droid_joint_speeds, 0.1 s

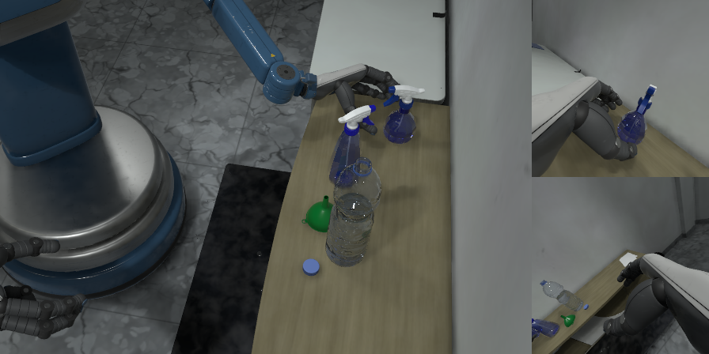R joints 4 48 -18 119 68 -37 54, 639 -165 265, 4 89 -46, 99 -8 -7, 100, tips 21 6 177, 34 127 178, 9 127 178, -14 57 94, -30 55 85. L joints -25 31 4 103 -48 -63 156, 526 699 64, 79 36 -49, 29 -93 -23, 102, tips 21 -6 176, 30 -128 178, 5 -128 178, -18 -129 172, -39 -129 154. Torso joints 231. Camera 1229 -154 1151, -51 35 -79, 57 82 0

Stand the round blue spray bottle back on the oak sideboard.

[0.00, 0.00, 0.00, 0.00, 0.00, 0.00, 0.00, 0.27, 0.000, 0.000, 0.000, 0.000, 0.000, 0.000, 0.000, 0.000, 0.000, 0.000, 0.000, 0.000, 0.000, 0.000, 0.000, -0.51, -0.09, 0.24, 0.53, 0.09, 0.01, -0.07, 0.25, 0.000, 0.000, 0.000, 0.000, 0.000, 0.000, 0.000, 0.000, 0.000, 0.000, 0.000, 0.000, 0.000, 0.000, 0.000, 0.000]
